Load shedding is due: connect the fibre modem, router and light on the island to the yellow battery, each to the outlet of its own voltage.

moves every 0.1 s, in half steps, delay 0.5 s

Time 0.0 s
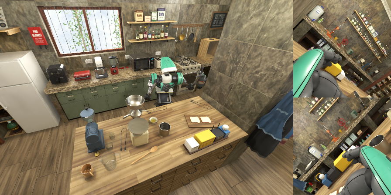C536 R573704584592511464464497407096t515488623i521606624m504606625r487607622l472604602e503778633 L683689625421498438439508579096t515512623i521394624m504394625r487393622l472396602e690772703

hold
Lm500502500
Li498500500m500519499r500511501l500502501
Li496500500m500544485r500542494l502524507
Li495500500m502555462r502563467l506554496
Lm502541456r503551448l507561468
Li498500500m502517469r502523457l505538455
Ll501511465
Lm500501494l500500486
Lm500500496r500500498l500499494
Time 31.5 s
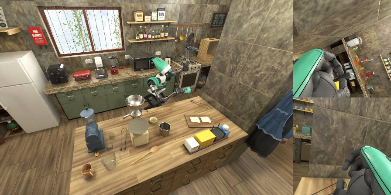C536 R638716582546569556584446497010t517529606i518565607m506544575r490540566l478539560e551760587 L660610666474495403408471526001t518465606i520444608m506454563r490456556l477458551e655690714

B511514555
B508510541
B505505523
hold
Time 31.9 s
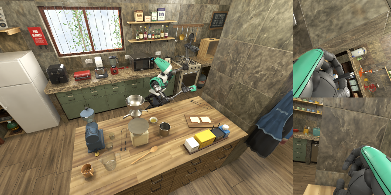C536 R665716601536569563584446512010t517529606i518565607m506544575r490540566l478539560e575760590 L673610688491495401405470510001t518465606i520444608m506454563r490456556l477458551e658690732

hold
hold
hold
hold
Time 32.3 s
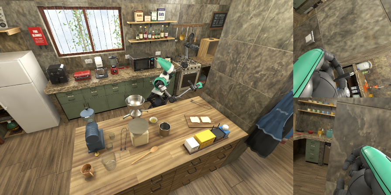C536 R678716615529569566582447520010t517529606i518565607m506544575r490540566l478539560e593760595 L677610702501495400404471501001t518465606i520444608m506454563r490456556l477458551e658690746

hold
hold
hold
hold
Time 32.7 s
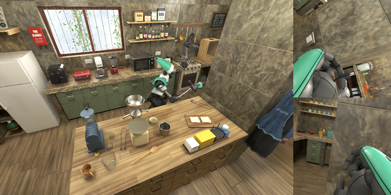C536 R678716614529569566582446520010t517529606i518565607m506544575r490540566l478539560e594760595 L677610701501495400404471500001t518465606i520444608m506454563r490456556l477458551e658690746

hold
hold
R500516500495496505500
R502536500490494510500
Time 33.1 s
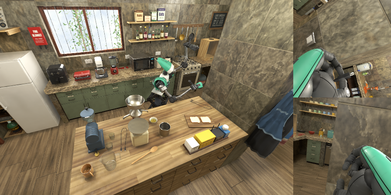C536 R678716614529569566582446520010t517529606i518565607m506544575r490540566l478539560e594760595 L677610701501495400404471500001t518465606i520444608m506454563r490456556l477458551e658690746

R504556499484488515500
R506572499480484518500
R506580499477482520500
R506584501477480520500
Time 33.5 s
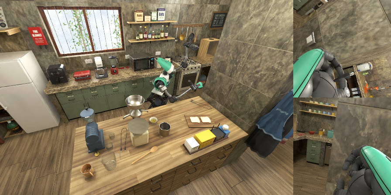C536 R677719614526571565583449522010t517529606i518565607m506544575r490540566l478539560e594759595 L677610701501495400404471500001t518465606i520444608m506454563r490456556l477458551e658690746

R506584501480478518500
R506586501482476518500
R506588499482476516500
R506588499482474516500
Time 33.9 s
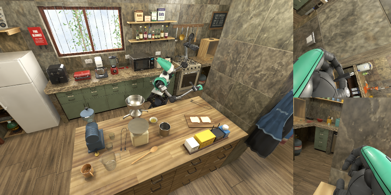C536 R678734613509582556585464538010t517529606i518565607m506544575r490540566l478539560e594758595 L677610701501495400404471500001t518465606i520444608m506454563r490456556l477458551e658690746

R506588501482472515500
R506590501485472513500
R506592501487470513500
R505588503489470512500
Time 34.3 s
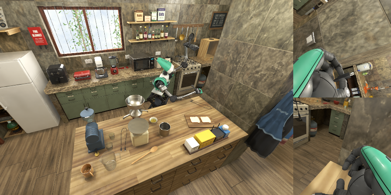C536 R679753613489589545580481556010t517529606i518565607m506544575r490540566l478539560e596756596 L677610701501495400404471500001t518465606i520444608m506454563r490456556l477458551e658690746

R503570503492476508500
R502546500495484505500
R502522500
R500506500
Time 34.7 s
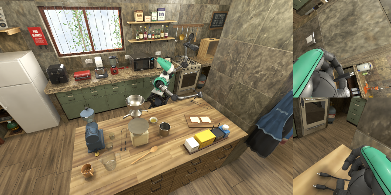C536 R679770613473590534569494572010t517529606i518565607m506544575r490540566l478539560e602753599 L677610701501495400404471500001t518465606i520444608m506454563r490456556l477458551e658690746

R500500500500500500500
R500498500
hold
hold
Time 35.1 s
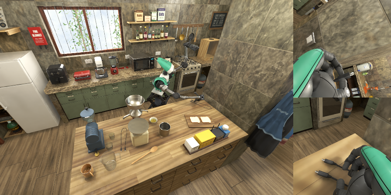C536 R679781613465590527560500580010t517529606i518565607m506544575r490540566l478539560e606749604 L677610701501495400404471500001t518465606i520444608m506454563r490456556l477458551e658690746

hold
hold
hold
hold
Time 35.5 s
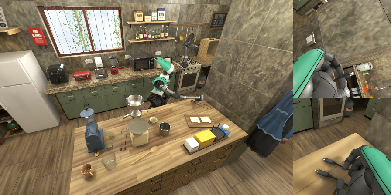C536 R679781613465590527560500580010t517529606i518565607m506544575r490540566l478539560e606749604 L677610701501495400404471500001t518465606i520444608m506454563r490456556l477458551e658690746

R493504505
R485508511
R476514517
R470518522500498500500
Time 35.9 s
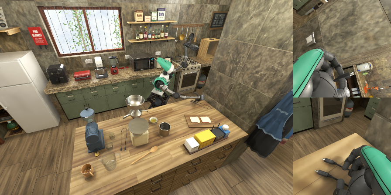C536 R679781613465590527560500580010t517529606i518565607m506544575r490540566l478539560e606749604 L677610701501495400404471500001t518465606i520444608m506454563r490456556l477458551e658690746

R469526522
R473530521
R483526513500498502500
R494520507
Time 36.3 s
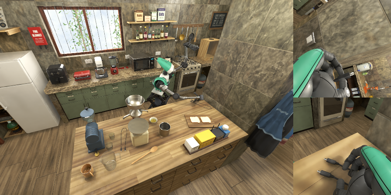C536 R677783615465590526560500580010t517529606i518565607m506544575r490540566l478539560e603754603 L677610701501495400404471500001t518465606i520444608m506454563r490456556l477458551e658690746

R503514507
R506512510
R503510505
R498514498500500500500
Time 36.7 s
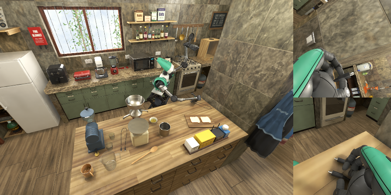C536 R671789619465590525559500581010t517529606i518565607m506544575r490540566l478539560e598762602 L677610701501495400404471500001t518465606i520444608m506454563r490456556l477458551e658690746

Ri499503502
hold
hold
hold
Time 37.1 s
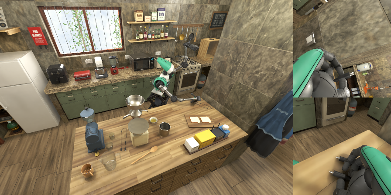C536 R672791620465590526558500581009t517529606i518563606m506544575r490540566l478539560e598763603 L676610701501495400404471500001t518465606i520444608m506454563r490456556l477458551e658690746

hold
hold
hold
hold
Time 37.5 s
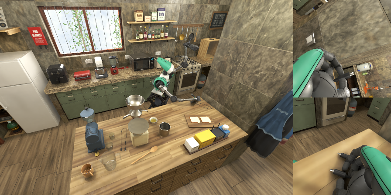C536 R672792619464590526558500581010t518529606i518565608m506544575r490540566l478539560e598763603 L677610701501495400404471500001t518465606i520444608m506454563r490456556l477458551e658690746

Rt499499501
Rt499503500i500497500
R498502500t499505500i500495500
Ri501495500
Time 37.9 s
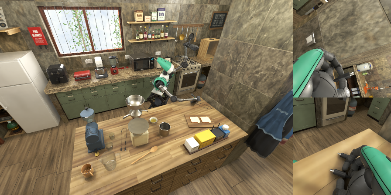C536 R672792619464590526558500581010t518529606i518565608m506544575r490540566l478539560e598763603 L677610701501495400404471500001t518465606i520444608m506454563r490456556l477458551e658690746

Ri501495500
Ri501495500
Rt500501500i500495500
Rt500499500i499500500
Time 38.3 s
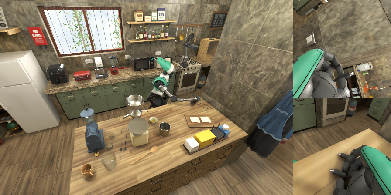C536 R672792619464590525558500581006t518532606i518562608m506544575r490540566l478539560e598763603 L677610701501495400404471500001t518465606i520444608m506454563r490456556l477458551e658690746

Rt501506497i501493496m500500498r500501498l501500498
Rt502515492i503487491m500500497r500500497l501500497
Rt502519489i504483488m500500497r500500497
Rt502514492i503487492m500500497r500500497l501500497
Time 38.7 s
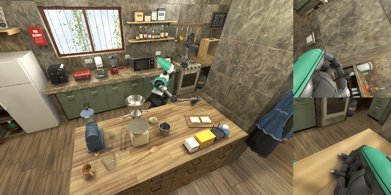C536 R671792620464590525558500581002t518533606i518557608m506544575r490540566l478539560e598763603 L677610701501495400404471500001t518465606i520444608m506454563r490456556l477458551e658690746

Rt501513494i502488494m500500497r500500497
R500500500t501508496i502491496m500500497r500500497l501500498
Rt500509496i501490495m500500497r500500497l500500498
Rm500500497l500500498
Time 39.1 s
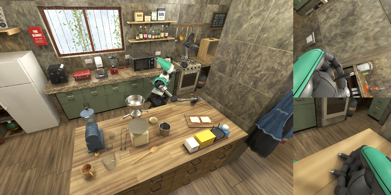C536 R671792619464590526558500581000t518535605i519556607m507544572r490540563l479539557e598763603 L677610701501495400404471500001t518465606i520444608m506454563r490456556l477458551e658690746

Rt501512494i502488493m500500497r500501497l500500498
R500496500t502514492i503487492m500500497l500501498
R500476500500502498500t502516491i503485490m500500497
R500448502501506494500t502515492i503486491r499501499l500501499
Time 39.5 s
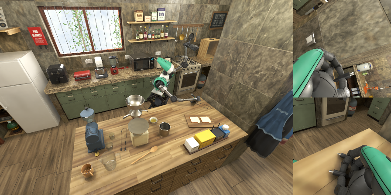C536 R672792620464590526558500581000t518535606i519556607m507544568r490540560l479539554e598763603 L677610701501495400404471500001t518465606i520444608m506454563r490456556l477458551e658690746

R501418506503516495500t501510495i502490494m500501498r499501498l500501499
R502396509505524495500t501508496i501491495
R504386511508528493500r500501499l500501499
R503388513510528490500r500502499
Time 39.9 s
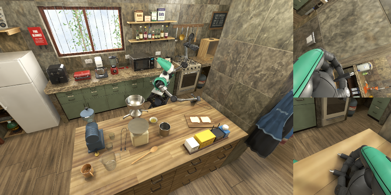C536 R672790620465590526559500581000t518535605i519556607m507544564r491541558l479540552e598763602 L677610701501495400404471500001t518465606i520444608m506454563r490456556l477458551e658690746

R503390515515526489500t501510495i502490495
R503388513517524489500e500486490
R503388513519524488500
R505390515520524486500t501509496i502491495
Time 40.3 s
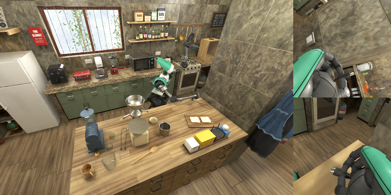C536 R673767622475591534572493569000t518535606i519556607m507545562r490542556l478541551e596762600 L677610701501495400404471501001t518465606i520444608m506454563r490456556l477458551e658690746

R505390515521522486500t501511494i502489493
R503390515524520485500t501509496i502491495
R503392515526518485500t501510495i500490494
R503392515528518484500t502510494
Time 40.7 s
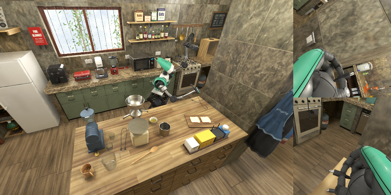C536 R674747625489588546581481556000t518535606i519556608m507545562r490543555l478542551e596760598 L677610701501495400404471500001t518465606i520444608m506454563r490456556l477458551e658690746

R505392515530516484500t502509495i499492495
R505392515531514482500t503511494i501490494
R505394515533512483500t503513493i502488493
R503394513534512485500t502515491i501486491
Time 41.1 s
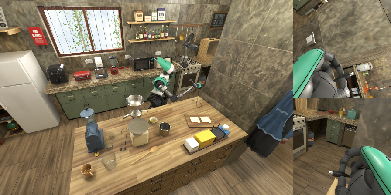C536 R676724628506580560585464539000t517535606i521555608m507545562r490543555l478542551e599756598 L677610701501495400404471500001t518465606i520444608m506454563r490456556l477458551e658690746

R506394510535512491500t502518489i500484489e511470496
R506394510533510497500t503519488i504483488e510460492
R505396505533510507500t503520488i503482487
R505398505533510516500e512442492
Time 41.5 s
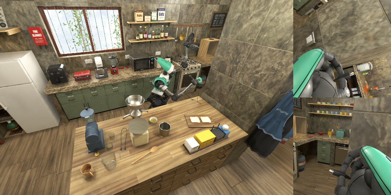C536 R678700632522563574583447520000t518535606i522556608m507545562r490543555l478542551e603753601 L677610701501495400404471500001t518465606i520444608m506454563r490456556l477458551e658690746

R507404506533510520500e505436487
R506406501532512521500
R504406499530514521500
R506408499530514523500
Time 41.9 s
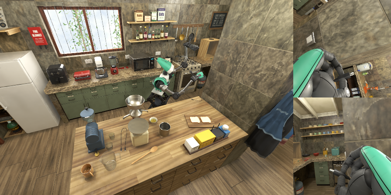C536 R679677634530543585582443500000t518535606i519556608m507545562r490543555l478542551e606745601 L677610701501495400404471500001t518465606i520444608m506454563r490456556l477458551e658690746

R507406497530514523500
R506404493528516521500
R503404486528520521500
R497404479526522520500e483410504
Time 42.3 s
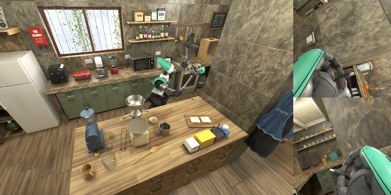C536 R681657635532527591589459481000t518536606i519556608m507545562r490543555l478542551e607731599 L677610701501495400404471500001t518465606i520444608m506454563r490456556l477458551e658690746

R489408467526522520500e473410502
R482416453524524520500
R475434445521522517500
R471448444517520514500
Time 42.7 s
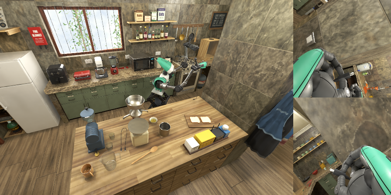C536 R683636633539513591591479465000t518536606i519556608m507545562r490543555l478542551e608714602 L677610701501495400404471500001t518465606i520444608m506454563r490456556l477458551e658690746

R469464444515520514500t502517489i503483488
R469474446515518514500t502513493i503487492l500501499
R469482446514518511500t501508495i501491494m500501499r500501499
R469488446514518511500t501508496i502492495
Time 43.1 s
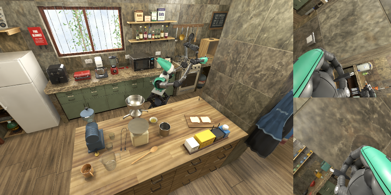C536 R679617623552503585585500447000t518536606i519556608m507545562r490543555l478542551e602696603 L677610701501495400404471500001t518465606i520444608m506454563r490456556l477458551e658690746

R469492446514518509500
R467494447512518509500m500499501r500500501l500499501
R467494447512518509500
R468496452512516509500
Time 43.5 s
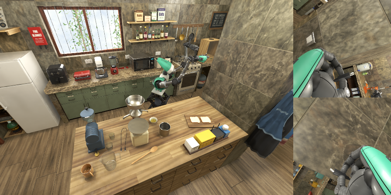C536 R674612612562500579578512439000t518535606i519556608m507545562r490543555l478542550e596690601 L677610701501495400404471500001t518465606i520444608m506454563r490456556l477458551e658690746

R478498462509512506500
R485498476505510503500
R494498489
hold
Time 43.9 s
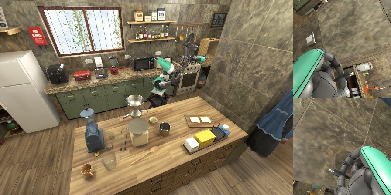C536 R667611601572496569568524431000t518535606i519556608m507545562r490544555l478542551e591688598 L677610701501495400404471500001t518465606i520444608m506454563r490456556l477458551e658690746

hold
hold
R498500502
hold
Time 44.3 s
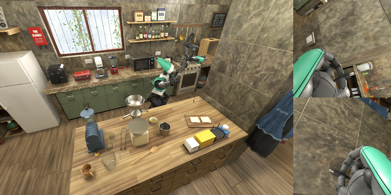C536 R664611594577495564562529427000t518535606i519556608m507545563r490544556l477542551e589687597 L677610701501495400404471500001t518465606i520444608m506454563r490456556l477458551e658690746

hold
B499500499
B495497493
B488494485
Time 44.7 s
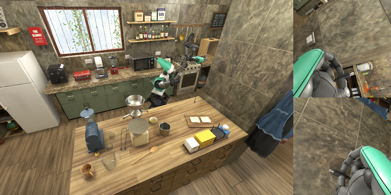C536 R664611595577496564562529427000t518535606i519556608m507545563r490544556l477542551e589687597 L677610701501495400404471500001t518465606i520444608m506454563r490456556l477458551e658690746

B479490476
B472487467
B465484458
B459481450
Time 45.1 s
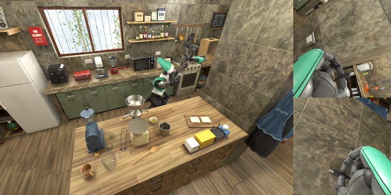C536 R663611594577496563562529427000t518535606i519556608m507545563r490544556l477542551e587687597 L677611700500495400404470501001t518465606i520444608m506454563r490456556l477458551e658690745

B453479444
B449478439
B445476434
B442475431
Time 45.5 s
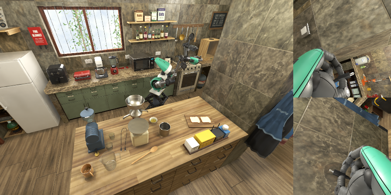C536 R636611583584495554553529421000t518535606i519556608m507545563r490544556l477542551e566687595 L661610687489495401405471512001t518465606i520444608m506454563r490456556l477458551e649690736

B440474429
B440474429
B441474430
B442476432
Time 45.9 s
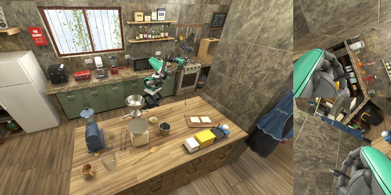C536 R597611573591496541540529413000t518535606i519556608m507545563r490544556l477542551e525687596 L638610672474495404408470526001t518465606i520444608m506454563r490456556l477458551e632690721

B445477435
B449478439
B454479445
B460482451
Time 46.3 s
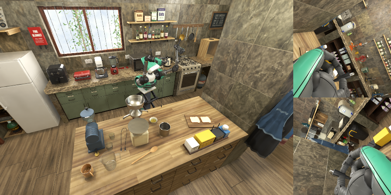C536 R542611571598495521522529407000t518535606i519556608m507545563r490544556l477542551e477687608 L602610659455495411415471545001t518465606i520444608m506454563r490456556l477458551e608690708

B467484459
B473487467
B481491477
R507500497 B488495486
